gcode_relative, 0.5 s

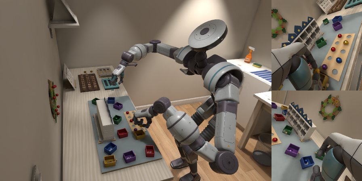R 660 -330 152, 12 7 -99, 85 50 14, 18, tips 24 32 133, 25 85 135, 9 55 92. L 608 140 85, 2 -2 -100, -80 61 -3, 5, tips 24 -38 133, 27 -74 136, 9 -53 81. Base. Camera 972 1013 909, -29 -81 -51, -95 31 5

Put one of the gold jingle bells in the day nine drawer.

T1 G91 G1 X0.0 Y0.0 Z0.0 A0.0 B0.0 C0.0 S17.7
T2 G91 G1 X10.2 Y13.9 Z-21.8 A0.0 B0.0 C0.0 S0.0
T2 M100 (middle) 0.0 -2.8 -2.1
